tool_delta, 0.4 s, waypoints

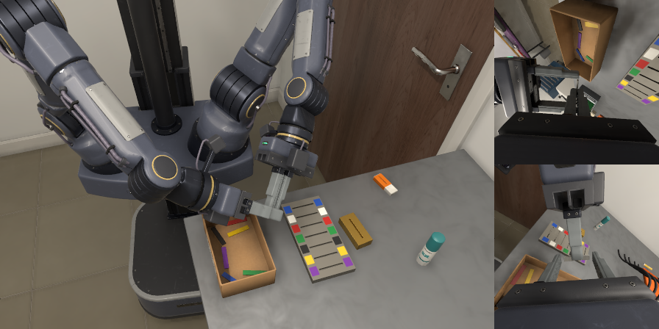R 29 610 417, 81 58 11, 50 -58 -64, 60. L 42 608 427, -31 57 -76, 81 58 11, 2. Camera 751, -1 75 66, 100 1 0

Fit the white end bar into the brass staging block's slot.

R501499462500500500550 L499507499497503500498
